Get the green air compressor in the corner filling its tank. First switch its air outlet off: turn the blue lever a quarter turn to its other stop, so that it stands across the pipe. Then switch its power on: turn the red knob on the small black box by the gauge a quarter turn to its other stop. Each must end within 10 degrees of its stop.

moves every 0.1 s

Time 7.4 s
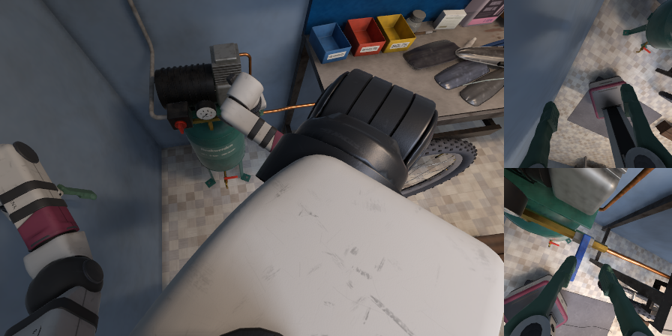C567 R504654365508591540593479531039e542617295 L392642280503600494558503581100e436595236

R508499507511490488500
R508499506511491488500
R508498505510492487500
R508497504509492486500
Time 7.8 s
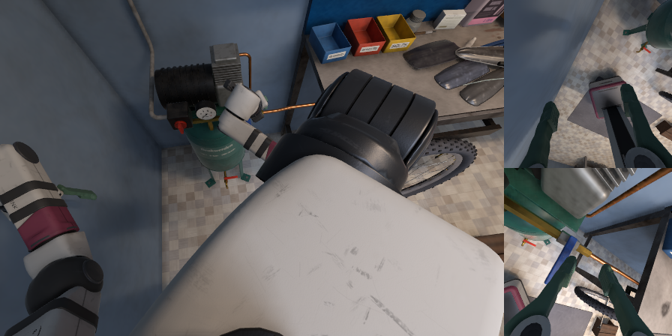C567 R508653369519582554582457537039e539619290 L392642280503600494558503581100e436595236

R507497503509492486500
R506496502509492486500
R505496501508492485500
R504495500508492485500
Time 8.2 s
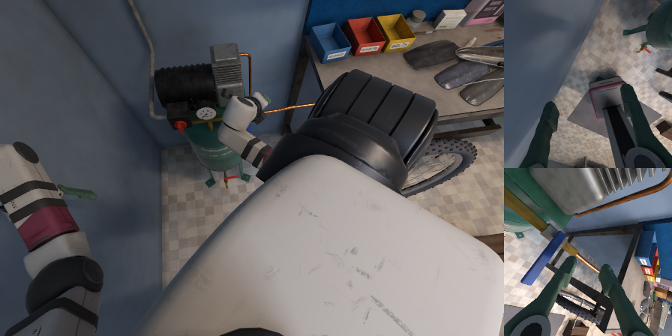C567 R511651371528571565568438539039e538620285 L392642280503600494558503581100e436595236

R502495499507492485500
R500494499506492485500
R499494498506492485500
R498495497506491485500
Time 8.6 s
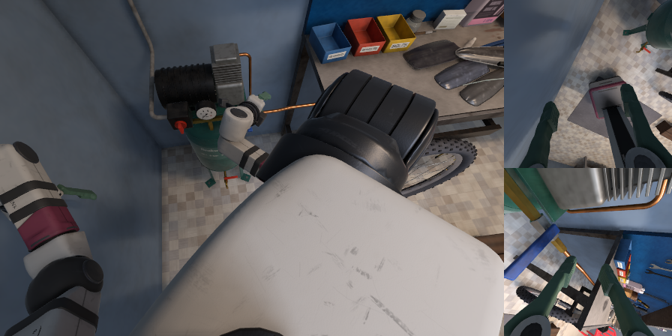C567 R512648372535555576544419539039e536621282 L392642280503600494558503581100e436595236

R496495497506491484500
R494494496505491484500
R492495495505491485500
R491496495504491485500
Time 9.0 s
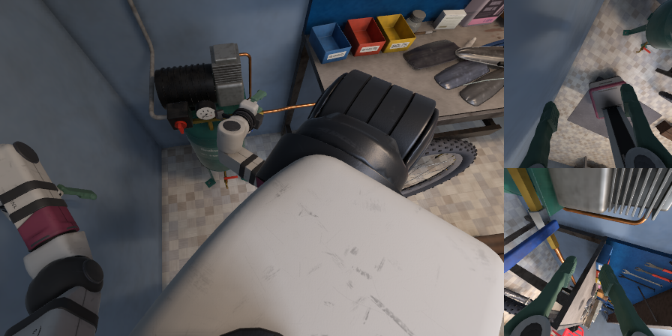C567 R510645371536540584518408536039e534621278 L392641280503600494558503581100e436595236

R490496495504491485500
R488496494504490485500
R487497493504490485500
R485498492503490485500
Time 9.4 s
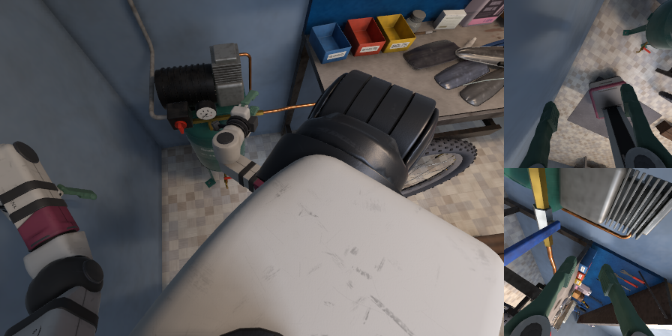C567 R505643370533529590494405532039e533621275 L392641280503600494558503581100e436595236

R484499492503490485500
R483500492503490485500
R481501491502489485500
R480501490502489485500
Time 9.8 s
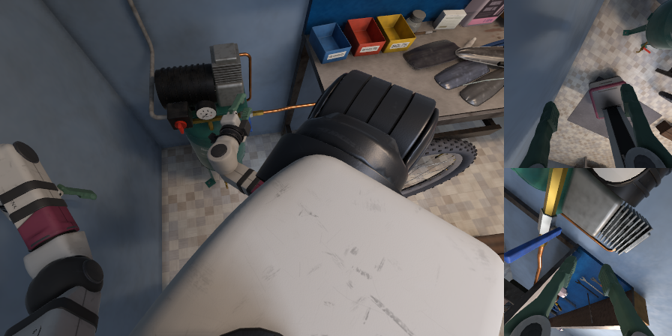C567 R497643367523517596465410525039e531621273 L392641280503600494558503581100e436595236

R480502489502489486500
R479503489502489486500
R479505488502489485500
R478505488502489485500
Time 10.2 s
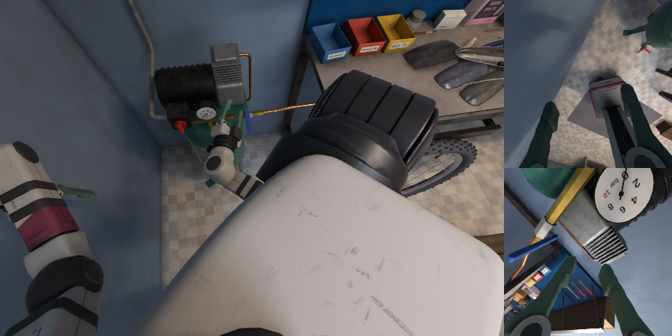C567 R488644363511510599442420515039e529621271 L392641280503600494558503581100e436595236

R477506488502489486500
R477507487502489486500
R478507486501489485500
R478508485501489485500
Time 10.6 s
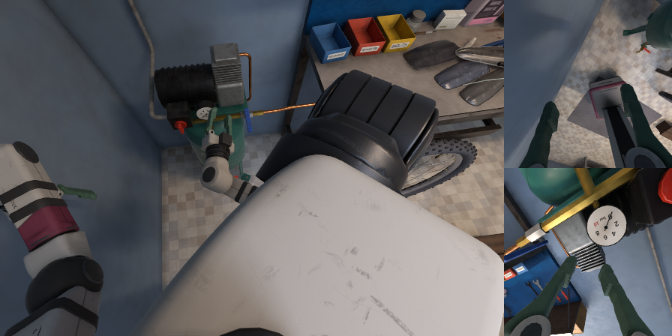C567 R478646359498507600424435502039e528621269 L392641280503600494558503581100e436595236

R478509484502489486500
R478510484502489486500
R478510484502489485500
R478510484502489485500
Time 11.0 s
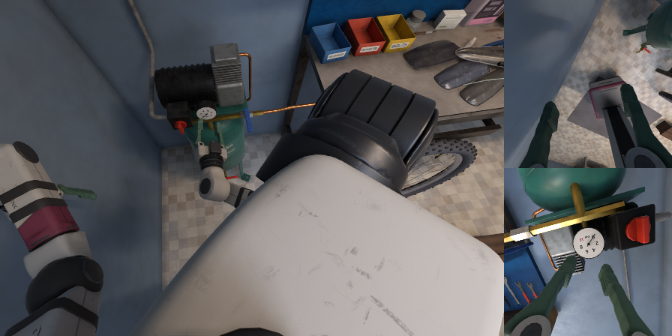C567 R468651353483505598412454488039e526621268 L392641280503600494558503581100e436595236

R479510485502489486500
R479510485503489486500
R479510485503489485500
R480510487504490485500
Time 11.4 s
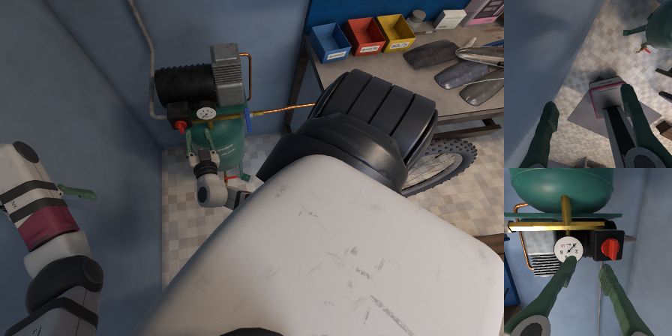C567 R458655347470506595407476472039e524621269 L392641280503600494558503581100e436595236

R481509488504490486500
R481508493505490486500 L498491503
R480508498505491486500
R482507507504494490500
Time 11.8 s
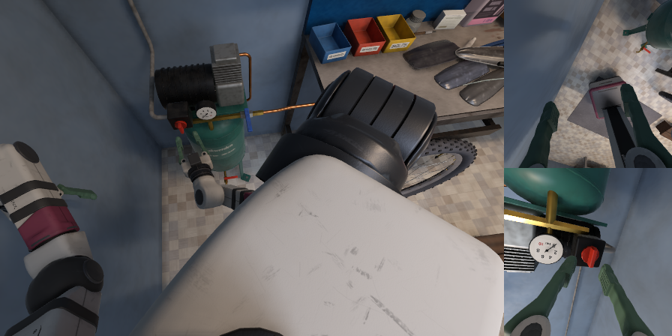C567 R450658346459507591409498459039e520620273 L392641280503600494558503581100e436595236

R485505515501497496500
R489502517
R493499515
R496498508500499500500
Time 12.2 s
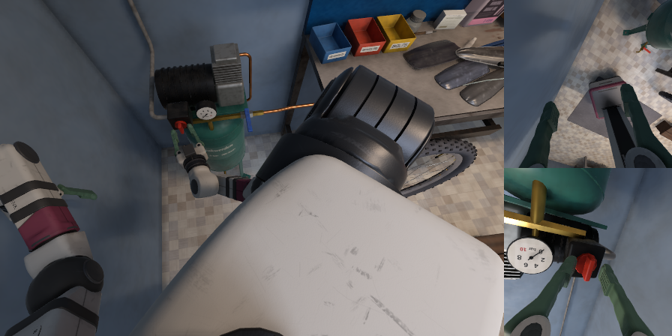C567 R445659354458507590409500458039e514619281 L392642280503600494558503581100e436595236

R499498501
hold
hold
hold
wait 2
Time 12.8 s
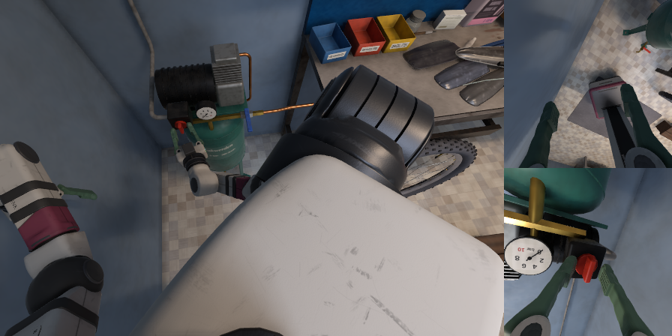C567 R445659355458507590409500457039e514619283 L392642280503600494558503581100e436595236

R501499496
hold
R500499496
hold
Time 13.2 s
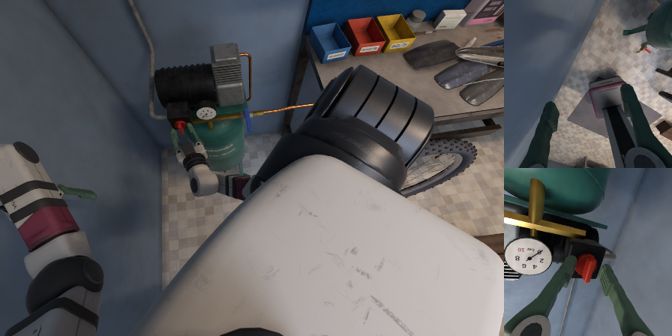C567 R445659354458507590409500457039e514619283 L392642280503600494558503581100e436595236

hold
R500499497500499500462
R499498496
hold
hold
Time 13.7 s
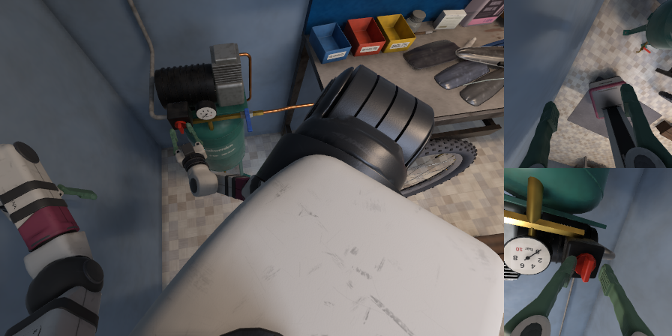C567 R444659354457507590410500457039e514619283 L392642280503600494558503581100e436595236

hold
hold
hold
R500499497498500503500
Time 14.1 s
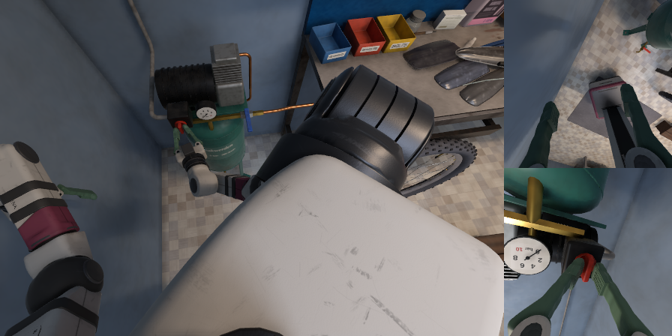C567 R444659354457507590410500457015e514619283 L392642280503600494558503581100e436595236

R500499497491501519500
R500498497484501537500
R501498497480502546500
R501498497478502548500
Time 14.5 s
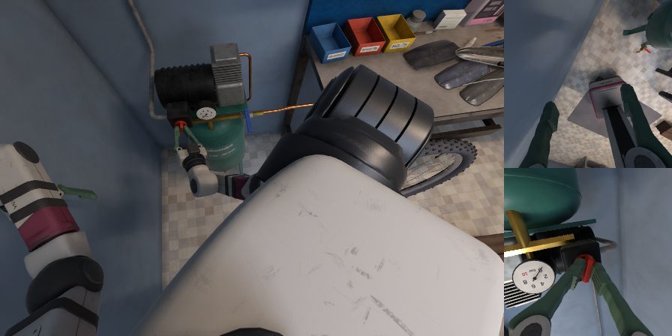C567 R444659354457505590420451465011e513618283 L392642280503600494558503581100e436595236

R501498497478502549500
R501498497478502549500
R501498497479502548500
R501498497481502543500
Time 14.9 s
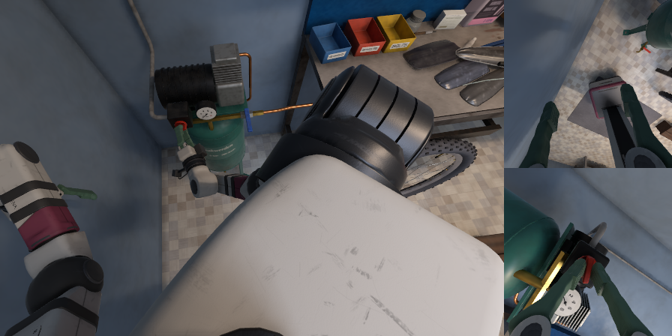C567 R444659354457503590477403492010e512618284 L392642280503600494558503581100e436595236

R501498497488501526500
R501498497495500509500
hold
hold
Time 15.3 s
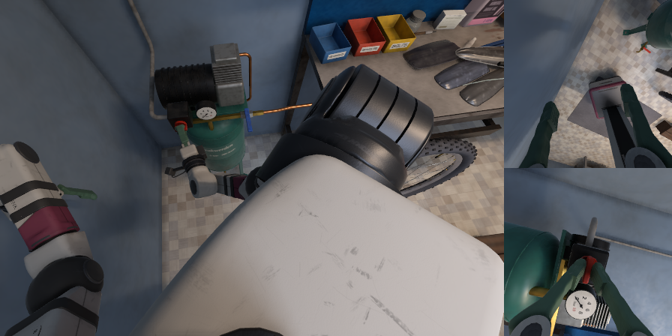C567 R444659354458502591500400503010e511618285 L392642280503600494558503581100e436595236

hold
hold
hold
R502497497
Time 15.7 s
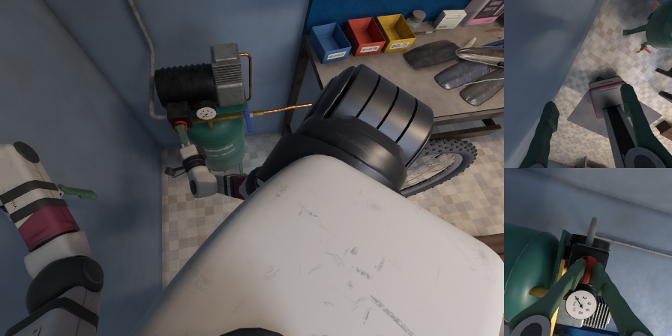C567 R444659354458503591500400503010e511618284 L392642280503600494558503581100e436595236

hold
hold
hold
hold
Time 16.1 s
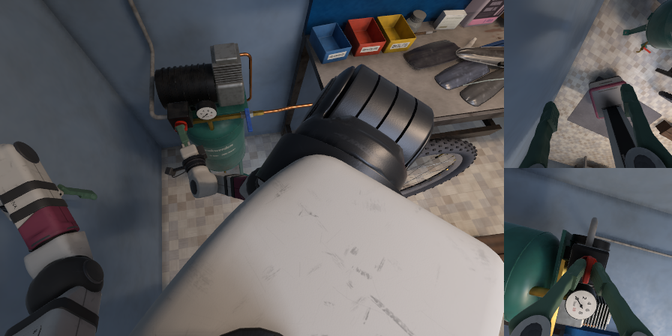C567 R444659354458503591500400503010e512618284 L392642280503600494558503581100e437595236

R502497497500499501540
hold
hold
hold
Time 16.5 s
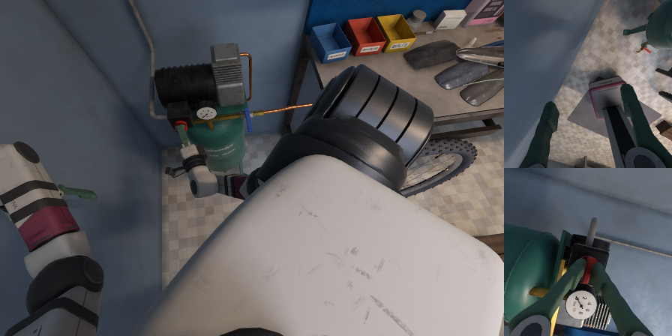C567 R444659354458503591500400503010e512618284 L392642280503600494558503581100e437595236

hold
hold
hold
hold
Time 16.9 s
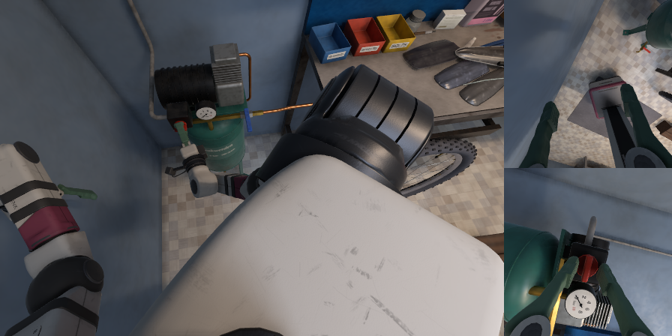C567 R444659354458502591501400503036e512618284 L392642280503600494558503581100e436595236

hold
hold
R502499491
R505499481
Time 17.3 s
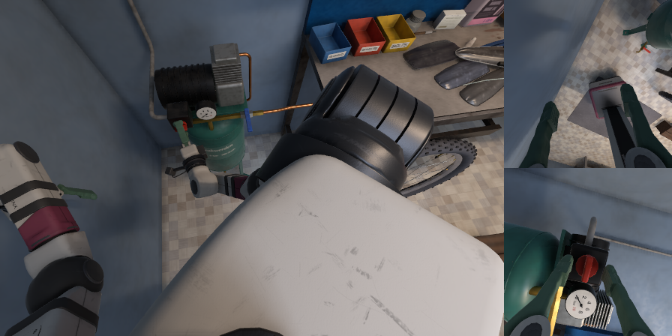C567 R445659353457503590501400503050e512618283 L392642280503600494558503581100e436595236

R509501471
R511506465500500500500
R511514464
R511522467
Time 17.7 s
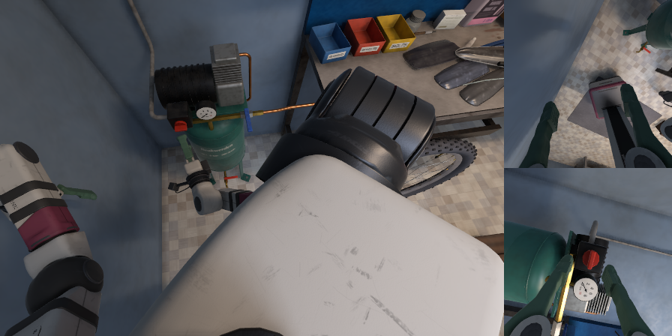C567 R448662340458503591501400504050e515620275 L392641280503600494558503581100e436595236

R508520476
R504509489
hold
R501499499
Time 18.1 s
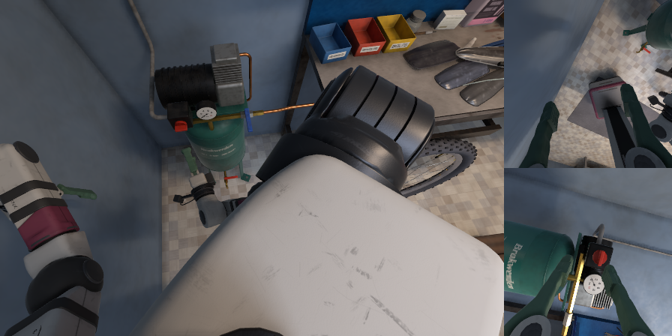C567 R451668334458503591501400503050e512619276 L392642280503600494558503581100e436595236

hold
hold
hold
R501499498
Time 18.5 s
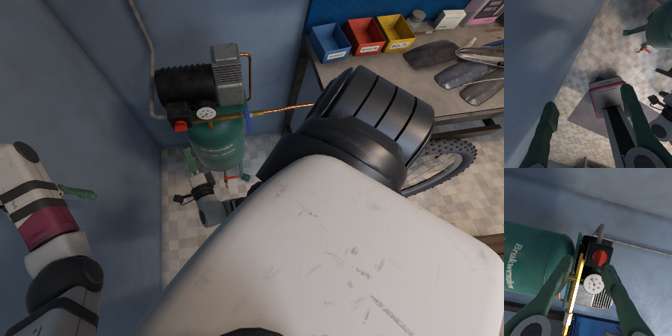C567 R451668335458503591501400503050e511619276 L392641280503600494558503581100e436595236

hold
hold
hold
hold
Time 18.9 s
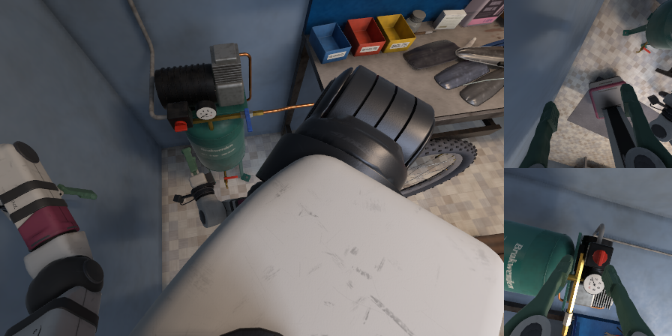C567 R451668334458503591501400503050e512619276 L392641280503600494558503581100e436595236

hold
hold
hold
hold
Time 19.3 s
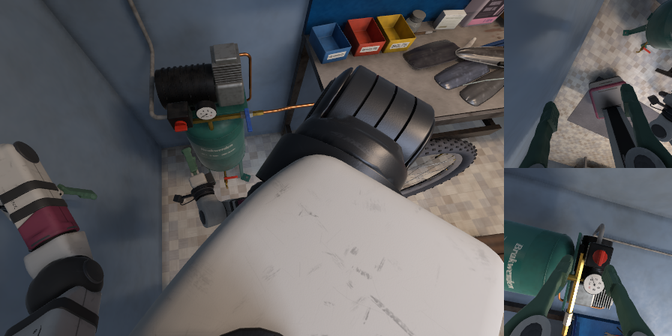C567 R451668334458503591501400503050e512619276 L392642280503600494558503581100e436595236

hold
hold
hold
hold
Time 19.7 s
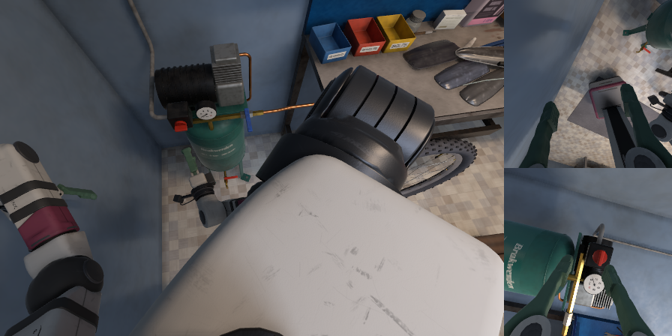C567 R451668334458503591501400503050e512619276 L392641280503600494558503581100e436595236

hold
hold
hold
hold
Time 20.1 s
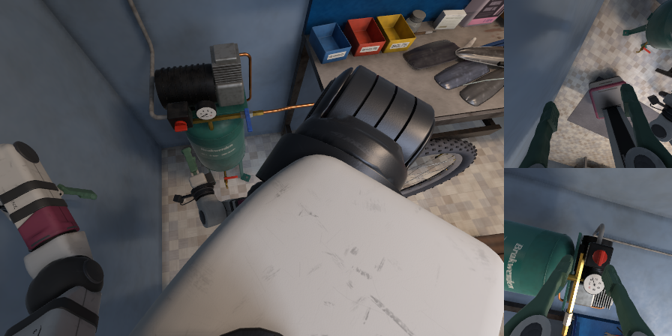C567 R451668334458503591501400503050e512619276 L392641280503600494558503581100e436595236

hold
hold
hold
hold
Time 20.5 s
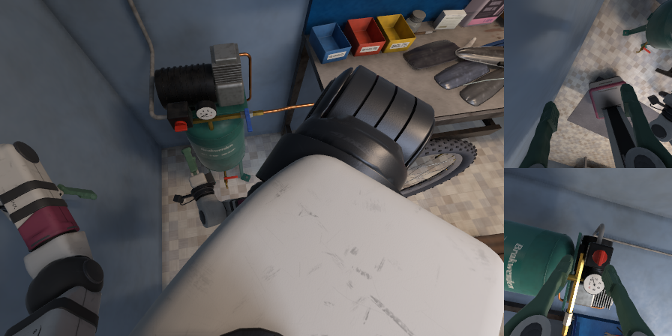C567 R451668334458503591501400503050e512619276 L392641280503600494558503581100e436595236

hold
hold
hold
hold
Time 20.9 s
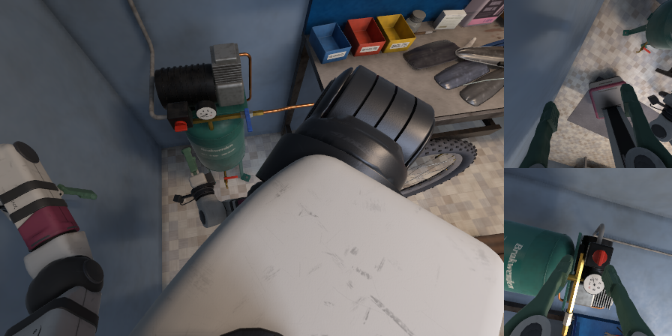C567 R451668334458503591501400503050e512619276 L392641280503600494558503581100e436595236

hold
hold
hold
hold
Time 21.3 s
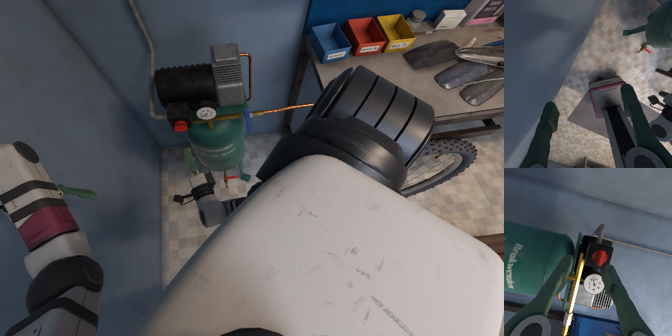C567 R451668334458503591501400503050e512619276 L392641280503600494558503581100e436595236

hold
hold
hold
hold
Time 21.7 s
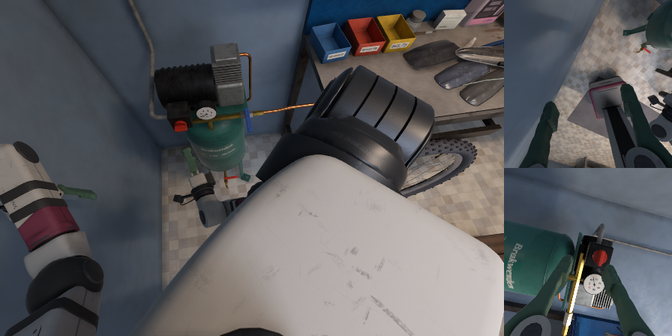C567 R451668334458503591501400503050e512619276 L392641280503600494558503581100e436595236

hold
hold
hold
hold
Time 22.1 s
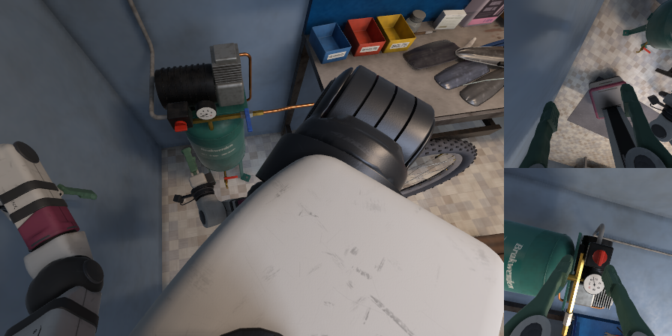C567 R451668334458503591501400503050e512619276 L392641280503600494558503581100e436595236

done
